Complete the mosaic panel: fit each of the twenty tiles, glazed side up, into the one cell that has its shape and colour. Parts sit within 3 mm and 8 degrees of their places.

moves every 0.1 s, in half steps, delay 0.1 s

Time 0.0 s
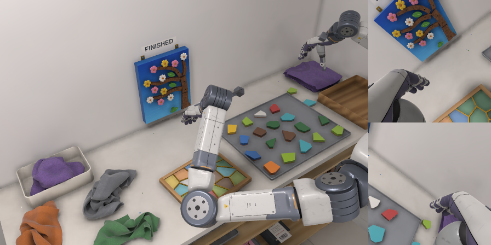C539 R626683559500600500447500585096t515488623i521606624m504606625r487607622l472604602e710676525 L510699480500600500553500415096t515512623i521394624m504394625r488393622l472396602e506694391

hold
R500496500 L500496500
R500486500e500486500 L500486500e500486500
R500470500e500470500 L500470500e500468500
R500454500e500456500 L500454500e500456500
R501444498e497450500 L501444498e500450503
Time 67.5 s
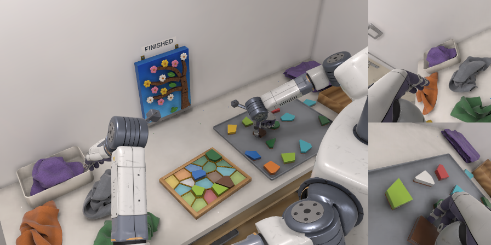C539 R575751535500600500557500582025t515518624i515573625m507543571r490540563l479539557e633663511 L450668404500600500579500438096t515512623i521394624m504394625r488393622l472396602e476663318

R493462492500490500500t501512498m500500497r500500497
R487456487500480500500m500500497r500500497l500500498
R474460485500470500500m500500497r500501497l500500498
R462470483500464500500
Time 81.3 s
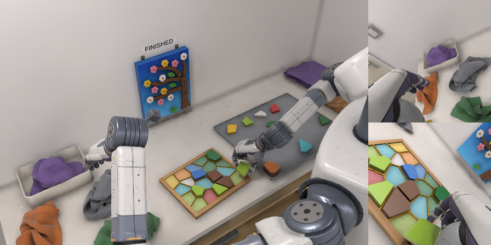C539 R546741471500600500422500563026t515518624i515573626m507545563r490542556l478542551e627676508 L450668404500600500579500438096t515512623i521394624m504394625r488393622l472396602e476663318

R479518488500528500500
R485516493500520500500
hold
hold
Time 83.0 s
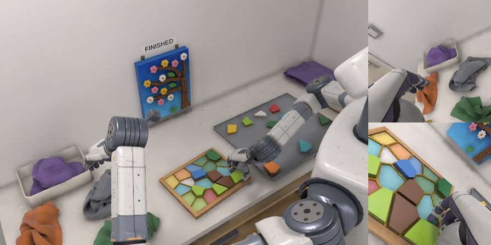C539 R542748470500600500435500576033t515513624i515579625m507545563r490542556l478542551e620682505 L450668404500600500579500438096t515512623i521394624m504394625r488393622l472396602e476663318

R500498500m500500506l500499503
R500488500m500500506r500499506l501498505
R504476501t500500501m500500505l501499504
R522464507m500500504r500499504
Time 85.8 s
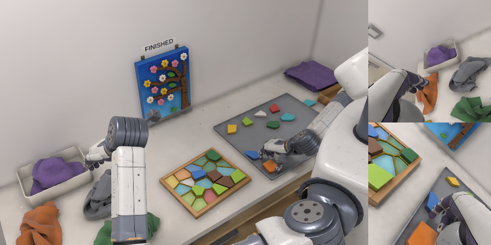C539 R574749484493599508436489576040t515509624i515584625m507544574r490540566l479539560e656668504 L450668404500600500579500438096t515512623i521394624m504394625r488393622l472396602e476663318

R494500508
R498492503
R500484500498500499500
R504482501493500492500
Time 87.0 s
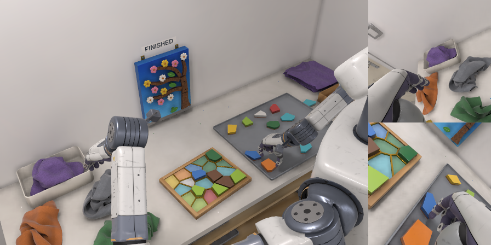C539 R575746485500600500436500577040t515509624i515584625m507544574r490540566l479539560e658664505 L450668404500600500579500438096t515512623i521394624m504394625r488393622l472396602e476663318

R503536500500506500500
R500526500
hold
R500504500
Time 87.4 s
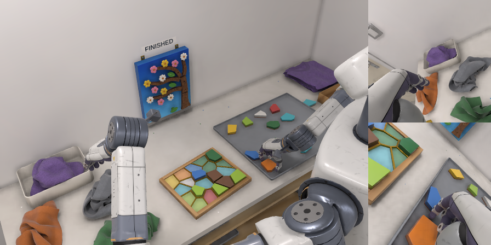C539 R575751485500600500438500578040t515509624i515584625m507544574r490540566l479539560e656667505 L450668404500600500579500438096t515512623i521394624m504394625r488393622l472396602e476663318

hold
Rt500506500i500495500
hold
Ri500495500
Rt500504500i500495500
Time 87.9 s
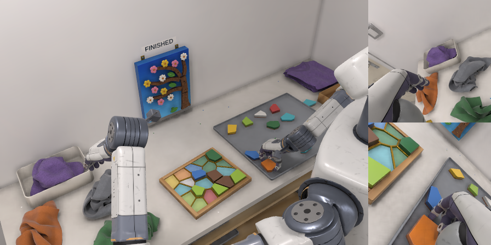C539 R575751485500600500438500578032t515514625i515579625m507544574r490540566l479539560e656667505 L450668404500600500579500438096t515512623i521394624m504394625r488393622l472396602e476663318

Ri500495500
Rt500499500i500499500
Rt501504499i501496499r500500499l500500499
Rt501509499i501491499m500500497r500500497l500500497
Rt501512499i501490499l501500497
Rm500500497r500500497
R500494500t501513498i501488498m500500497r500500497l501501498
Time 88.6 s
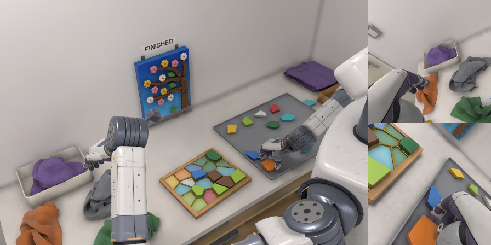C539 R575751485500600500438500578030t515515624i515577625m507544571r490540563l479539557e656667505 L450668404500600500579500438096t515512623i521394624m504394625r488393622l472396602e476663318

R500482500t500512498m500500497l500500498
R490466500500494500500m500500497r500500497l500500498e501480506
R474450497500486500500m500500497r500500497l500500498
R455448495500476500500
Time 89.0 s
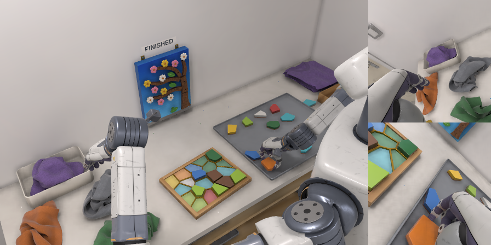C539 R574747485500600500436500577030t515516624i515577625m507544567r491540560l479539555e656664505 L450667404500600500579500438096t515512623i521394624m504394625r488393622l472396602e476663318

R439462493500468500500m500500497r500501498l500501498
R428478492500462500500
R421488491499460502500
R419496493499460502500m500501498r499501498l500501499
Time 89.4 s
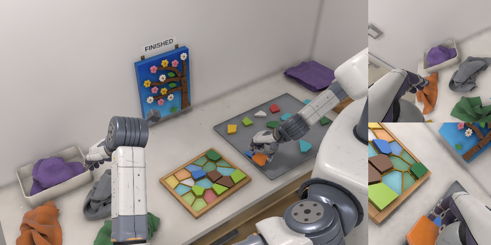C539 R562740484500600500420500560030t515516624i515577625m507544564r491541558l479540552e650664508 L450667404500600500579500438096t515512623i521394624m504394625r488393622l472396602e476663318

R422498492500460500500
R422498492500460500500
R421498491500460500500r500502499l500501499e437498512
R422500492499462502500e431492510
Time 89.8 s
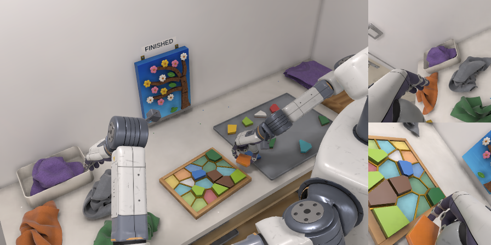C539 R546740482500600500407500536030t515516624i515577625m507545563r490542556l478541552e638665510 L450667404500600500579500438096t515512623i521394624m504394625r488393622l472396602e476663318

R421500491499460502500
R423500491500460500500
R423500491500460500500
R423500491500460500500
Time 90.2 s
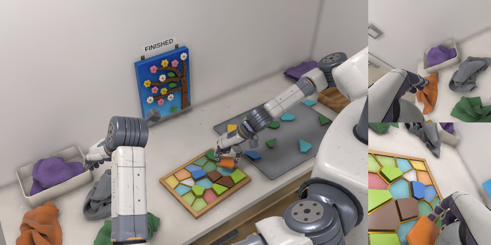C539 R530740480500600500400501508030t515516624i515577625m507545563r490543556l478542551e623663511 L450668404500600500579500438096t515512623i521394624m504394625r488393622l472396602e476663318

R422498492499462502500
R423498491499462502500
R422500492502460501500
R422500492502460501500
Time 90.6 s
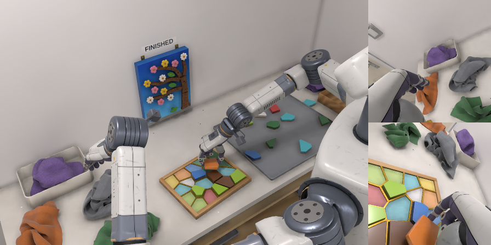C539 R514740478500600499402500481030t515516624i515577625m507545563r490543556l478542551e606659510 L450668404500600500579500438096t515512623i521394624m504394625r488393622l472396602e476663318

R422500492500460500500
R423504491500460500500
R423510491500460500500
R436516491499464502500
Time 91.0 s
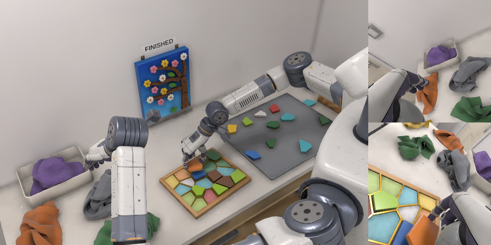C539 R498740477501600500411501454030t515516624i515577625m507545563r490543556l478542551e590663504 L450668404500600500579500438096t515512623i521394624m504394625r488393622l472396602e476663318

R458518492499470502500
R481516495500478503500
R494508501
hold
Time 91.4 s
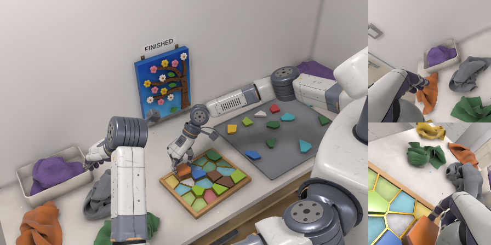C539 R490744476500600499421500438030t515516624i515577625m507545563r490543556l478542551e584669499 L450668404500600500579500438096t515512623i521394624m504394625r488393622l472396602e476663318

hold
R500500500
R500502500t502512499
R500512500501502498500
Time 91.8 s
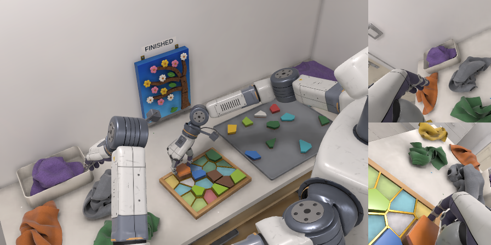C539 R490744476500600500421499438030t515516624i515577625m507545563r490543556l478542551e584669499 L450668404500600500579500438096t515512623i521394624m504394625r488393622l472396602e476663318

R499522502
R498524499
R498516499t500509499i500491499
R498508499t500503500i500497500
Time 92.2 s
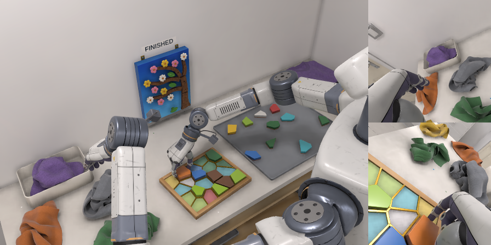C539 R490748476500600500421500439030t516515625i515577625m507545563r490543556l478542551e583672497 L450668404500600500579500438096t515512623i521394624m504394625r488393622l472396602e476663318

Rt500499500i500501500
R500500500t500497500i501503500
Rt500496500i500505500
Rt500496500
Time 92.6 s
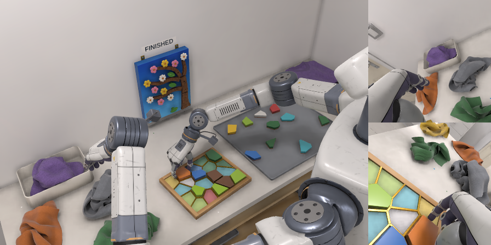C539 R490748476500600500421500439035t516512625i515580625m507545563r490543556l478542551e583672497 L450668404500600500579500438096t515512623i521394624m504394625r488393622l472396602e476663318

Rm500499503r500498502l500499502
Rt500499500m500499506r500499504l500499503
R500498500r500498507l501498506e496490502
R500488500m500500506l500499503
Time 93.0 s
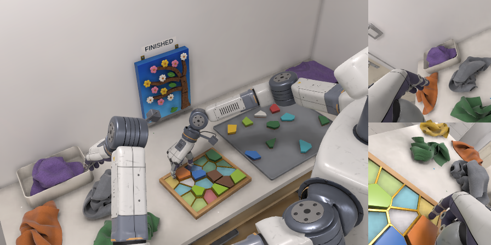C539 R490748476500600500421500439038t516510625i515582625m507544568r490541560l478541554e583671497 L450668404500600500579500438096t515512623i521394624m504394625r488393622l472396602e476663318

R504474501t499501500m500500506r500500504l501498503
R525464510500492500500r500500502l501499503
R550458521500484500500t499504500i500496500m499500503r500499503l501499504
R577468535500474500500t500503500r500499502l500500502
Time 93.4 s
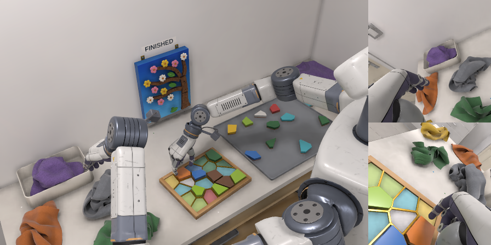C539 R494742478500600500424500435037t515511625i515582625m506544574r490541564l479539559e588667501 L450668404500600500579500438096t515512623i521394624m504394625r488393622l472396602e476663318

R598484541500468500500t500503500i500497500m500500501r500500502l500500501
R610496545498466499500t500503500i500496500e582498531
R610500545498466499500t500501500i500499500e580490527
R610500548498466499500i500501500
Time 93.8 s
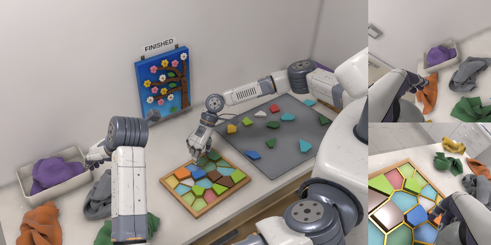C539 R515739487500600500441500420031t515515625i515577625m506544574r490540566l479539560e604666508 L450667404500600500579500438096t515512623i521394624m504394625r488393622l472396602e476663318

R608502547500466500500i500502500
R610500545500466500500
R608502544500466497500
R610500548500464497500e563488506
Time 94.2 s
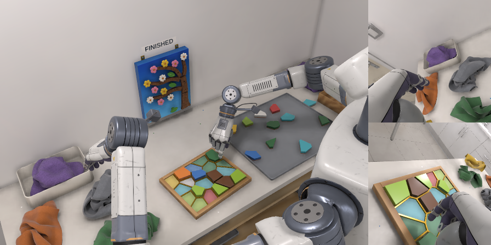C539 R537739496499600501461500408032t515514625i515579625m506544574r490541566l479539560e619665511 L450667404500600500579500438096t515512623i521394624m504394625r488393622l472396602e476663318

R608502547498464499500e559482506
R608500547498466499500
R607502545501466498500
R610502545501466498500
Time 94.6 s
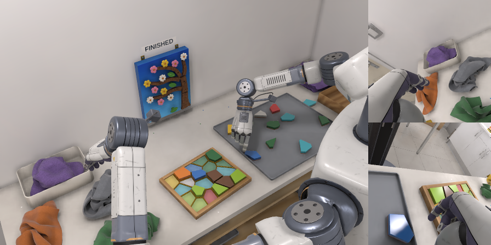C539 R559740505499600501485500401032t515514625i515579625m506544574r490541566l479539560e632662511 L450668404500600500579500438096t515512623i521394624m504394625r488393622l472396602e476663318

R605504544501466498500
R598512541498466499500
R581518536498468499500e525492497
R556524523500470497500
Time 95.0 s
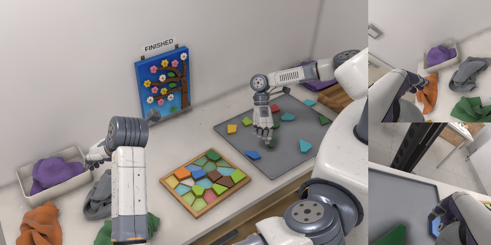C539 R579742513499600500508500400032t515514625i515579625m506544574r490541566l479539560e641661511 L450667404500600500579500438096t515512623i521394624m504394625r488393622l472396602e476663318

R527522514501476498500
R509516502
hold
R500502500
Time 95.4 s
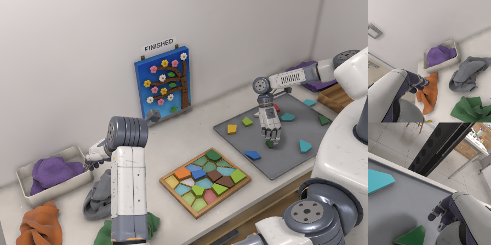C539 R583745515500600500519500402032t515514625i515579625m506544574r490541566l479539560e640661511 L450668404500600500579500438096t515512623i521394624m504394625r488393622l472396602e476663318

R500500500500500500500
hold
R500508500500498500500
R499526502500496500500
R499534502
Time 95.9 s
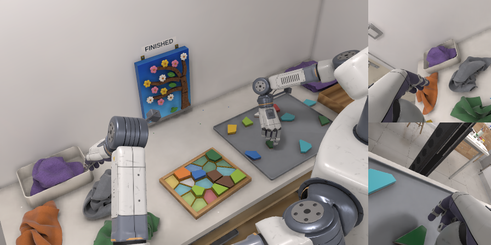C539 R583747515500600500520500402032t515514625i515579625m506544574r490541566l479539560e639662511 L450668404500600500579500438096t515512623i521394624m504394625r488393622l472396602e476663318

R499532502
R502520501
hold
hold
